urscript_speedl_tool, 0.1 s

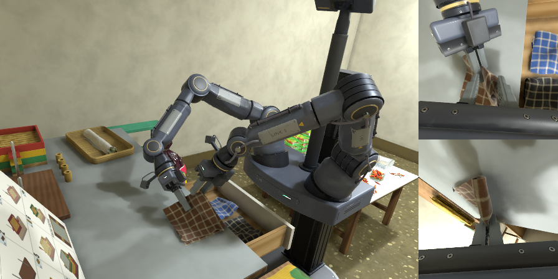R -28 570 782, 59 58 -56, 22 56 80, 3. L 4 512 792, -47 86 17, 77 31 57, 30. Base. Camera 1390, 3 39 92, 100 -7 0

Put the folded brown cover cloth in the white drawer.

speedl(in_tool([0.000, 0.000, 0.000, 0.00, 0.00, 0.00]), a=5) # right
rq_move(250) # right
speedl(in_tool([-0.014, 0.007, -0.080, 0.00, 0.00, 0.00]), a=5) # left
rq_move(184) # left
set_base([0.000, 0.000, 0.00])
